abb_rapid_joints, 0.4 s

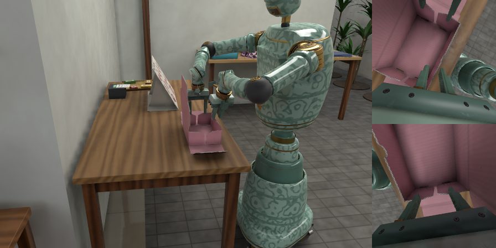R joints 86 28 -100 100 106 -92 10, 448 -101 85, -2 1 -100, 100 3 -2, 70. L joints 82 36 -96 123 87 -78 37, 380 50 117, 10 -32 -94, -97 -25 -2, 26. Torso joints 325. Base. Camera 702 1339 641, -12 -91 -40, -99 13 1
T_ROB_R: MoveAbsJ [86.4,28.1,-100.0,100.1,105.8,-91.8,9.7], vmax, fine, tool0;
T_ROB_R: g_MoveTo 69.8;
T_ROB_L: MoveAbsJ [81.7,35.9,-95.5,123.2,87.3,-78.4,36.7], vmax, fine, tool0;
T_ROB_L: g_MoveTo 25.7;
Set_torso [325.1];
Set_base [0.0,0.0,0.0];

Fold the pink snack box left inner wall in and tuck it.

T_ROB_R: MoveAbsJ [85.8,27.8,-100.0,99.0,105.9,-91.5,8.8], vmax, fine, tool0;
T_ROB_R: g_MoveTo 70.2;
T_ROB_L: MoveAbsJ [80.4,57.0,-94.4,130.7,80.0,-76.4,55.5], vmax, fine, tool0;
T_ROB_L: g_MoveTo 5.0;
